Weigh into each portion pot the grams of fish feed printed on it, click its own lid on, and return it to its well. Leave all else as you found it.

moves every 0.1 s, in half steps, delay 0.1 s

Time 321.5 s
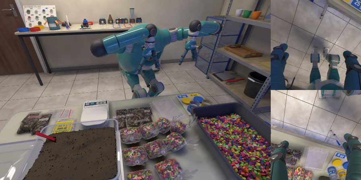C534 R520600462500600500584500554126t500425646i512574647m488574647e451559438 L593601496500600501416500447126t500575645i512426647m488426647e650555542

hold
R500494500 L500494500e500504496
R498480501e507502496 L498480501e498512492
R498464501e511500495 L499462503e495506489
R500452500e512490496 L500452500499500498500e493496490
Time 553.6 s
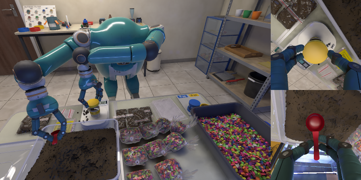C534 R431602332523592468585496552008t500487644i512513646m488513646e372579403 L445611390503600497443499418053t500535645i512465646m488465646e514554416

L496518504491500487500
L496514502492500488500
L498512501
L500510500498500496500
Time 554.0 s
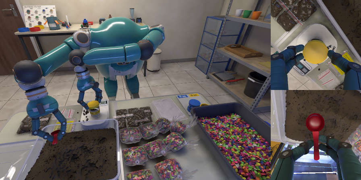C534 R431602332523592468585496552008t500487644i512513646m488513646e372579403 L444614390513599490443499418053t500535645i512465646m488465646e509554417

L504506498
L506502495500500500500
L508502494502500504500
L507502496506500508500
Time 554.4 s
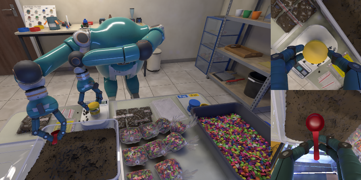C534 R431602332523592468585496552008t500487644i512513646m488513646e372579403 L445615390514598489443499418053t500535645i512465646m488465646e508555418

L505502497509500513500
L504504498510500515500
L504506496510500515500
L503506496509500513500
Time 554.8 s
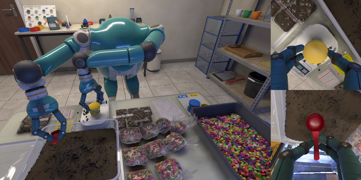C534 R431602332523592468585496552008t500487644i512513646m488513646e372579403 L446616389506600495443499418053t500535645i512465646m488465646e513557416

L502506499506500508500
hold
L498502501
L500502500
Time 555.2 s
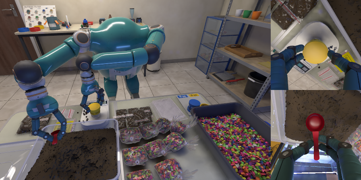C534 R431602332523592468585496552008t500487644i512513646m488513646e372579403 L446617389500600500443499418053t500535645i512465646m488465646e516559416

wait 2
Lt500490498i500507499m500508499
Lt500497500i500502500m500503500
Lt500501500i500499500m500499500
Lt500502500i500498500m500498500
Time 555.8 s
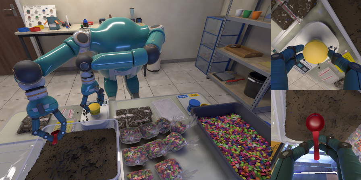C534 R431602332523592468585496552008t500487644i512513646m488513646e372579403 L446618389500600499443499418054t500536645i512465646m488464646e516559416

Lt500503500i500497500m500497500
Lt500502500
L500500500500498500500
L500496500500492500500
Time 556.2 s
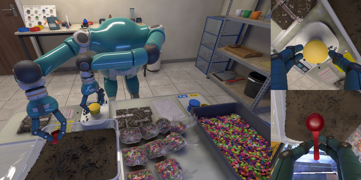C534 R431602332523592468585496552008t500487644i512513646m488513646e372579403 L446618389500600499443499418060t500539646i512462647m488462647e516559416

L500494500500482500500
L500488500500470500500
L500484500500458500500
L500482500500452500500
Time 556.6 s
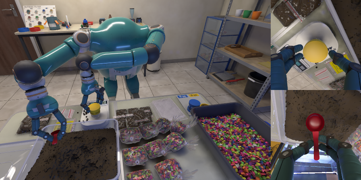C534 R431602332523592468585496552008t500487644i512513646m488513646e372579403 L446616389500600499455499411060t500539646i512462647m488461647e516558416

L500482500500454500500
L500486500500464500500
L500492500500476500500
L500496500500488500500
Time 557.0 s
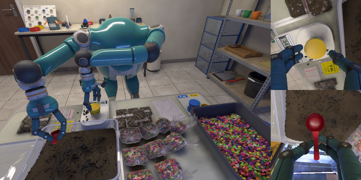C534 R431602332523592468585496552008t500487644i512513646m488513646e372579403 L446613389500600499485499401060t500539646i512462647m488461647e516557416

hold
hold
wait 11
Lt500493500i500507500m500507500
Lt500488500i500512500m500512500
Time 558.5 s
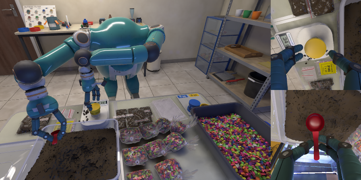C534 R431602332523592468585496552008t500487644i512513646m488513646e372579403 L446612389500600499490499400060t500539646i512462647m488461647e516556416

Lt500488500i500512500m500512500
Lt500493500i500507500m500507500
Lt500496499i500503499m500503499
Lt500498500i500502500m500502500
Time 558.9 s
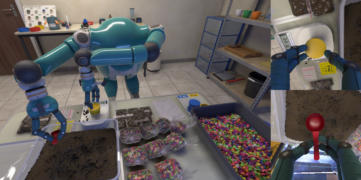C534 R431602332523592468585496552008t500487644i512513646m488513646e372579403 L446612389500600499490499400039t500529646i512472647m488472647e516556416

Lt500497500
Lt500493498i500505499m500505499
Lt500499500i500500501m500501500
Lt500495499i500504499m500504499
Lt500502501i500500501m500500501
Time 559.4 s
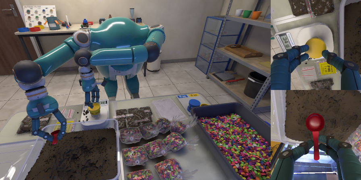C534 R431602332523592468585496552008t500487644i512513646m488513646e372579403 L446612389500600499490499400028t500522645i512477646m488477646e516556416

Lt500498500i500503499m500502500
Lt500503501i500500501m500500501
hold
Li500499500
Lt500501500
L500502500
hold
L500504500
L500508500
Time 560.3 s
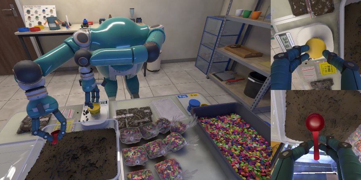C534 R431602332523592468585496552008t500487644i512513646m488513646e372579403 L446612389500600499490499400030t500524645i512477646m488477647e516556416

L500510500
L500510500
L500508500
L500508500
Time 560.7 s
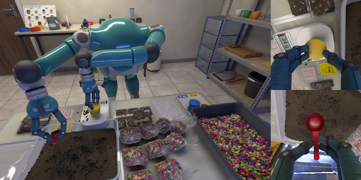C534 R431602332523592468585496552008t500487644i512513646m488513646e372579403 L446614389500600499490499400030t500524645i512477646m488477647e516557416

L500506500
L500506500
L500508500
hold
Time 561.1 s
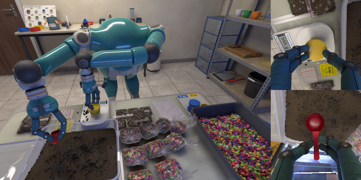C534 R431602332523592468585496552008t500487644i512513646m488513646e372579403 L446615389500600499490499400030t500524645i512477646m488477646e516558416

hold
L500502500t500499500i500500501
L500496500
hold
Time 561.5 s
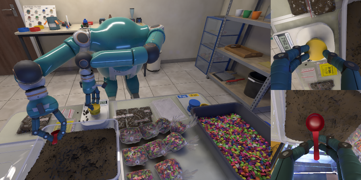C534 R431602332523592468585496552008t500487644i512513646m488513646e372579403 L446615389500600499490499400030t500525645i512477646m488477646e516558416

hold
hold
hold
hold
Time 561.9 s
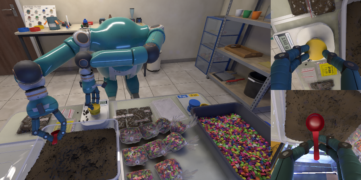C534 R431602332523592468585496552008t500487644i512513646m488513646e372579403 L446614389500600499490499400030t500524645i512477647m488477647e516558416

hold
hold
hold
hold
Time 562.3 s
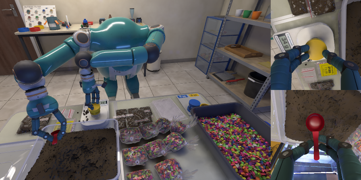C534 R431602332523592468585496552008t500487644i512513646m488513646e372579403 L446614389500600499490499400030t500524645i512477647m488477647e516557416

L500502500
L500506500
L500510500
L499516498
L499520498
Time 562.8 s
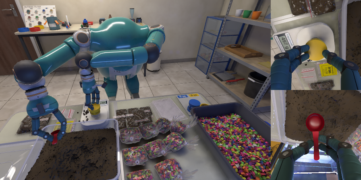C534 R431602332523592468585497552008t500487644i512513646m488513646e372579403 L446615389500600499490499400029t500524645i512477647m488477647e516558416

R499502498 L500526500t500501500
L500530500
L501532497
L501534497i500499501
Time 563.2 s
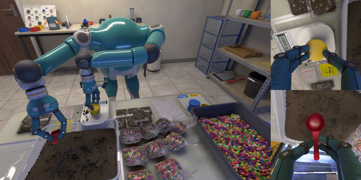C534 R431602332523592468585497552008t500487644i512513646m488513646e372579403 L446615389500600499490499401030t500525645i512478646m488478646e516558416

Lt500498500i500501500m500501500
Lt500494499i500504500m500504500
Lt500489497i500508499m500508499
Lt500488497i500509499m500509499
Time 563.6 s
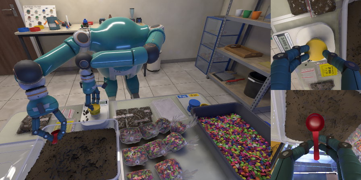C534 R431602332523592468585497552008t500487644i512513646m488513646e372579403 L446615389500600499490499401030t500524645i512477645m488477645e516558416

Lt500489497
L500528496
L502510495t500506502i500495502m500495502
L502492499t500523504i500479504m500479504
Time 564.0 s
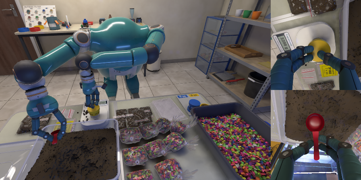C534 R431602332523592468585497552008t500487644i512513646m488513646e372579403 L446616389500600500490499401006t500511641i512488642m488488642e516559416

L502486499t500532504i500472504m500472504
L500486500t500527502i500473502m500473502
L500490500i500484500m500484500
hold
